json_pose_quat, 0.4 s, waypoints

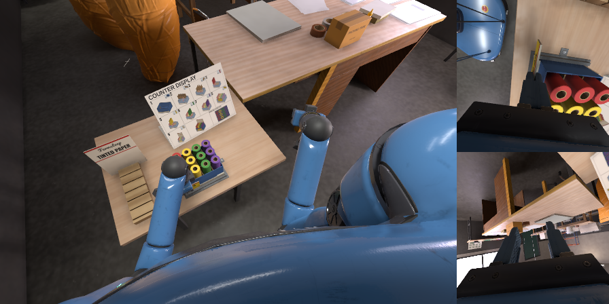R 475 -458 1190, 68 -42 -60, 52 85 0, 47. L 416 47 1001, 10 2 -99, 98 15 11, 2. Base. Camera 94 -23 1755, 48 -17 -86, -34 -94 0
{"right": {"position": [0.475, -0.458, 1.190], "rotation": [0.432, 0.243, 0.860, -0.121], "gripper": 0.047}, "left": {"position": [0.416, 0.047, 1.001], "rotation": [0.032, 0.650, 0.758, 0.044], "gripper": 0.002}, "base": [0.000, 0.000, 0.000]}

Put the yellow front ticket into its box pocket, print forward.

{"right": {"position": [0.475, -0.458, 1.189]}, "left": {"position": [0.426, -0.039, 0.992], "rotation": [0.076, 0.643, 0.760, 0.056], "gripper": 0.000}}
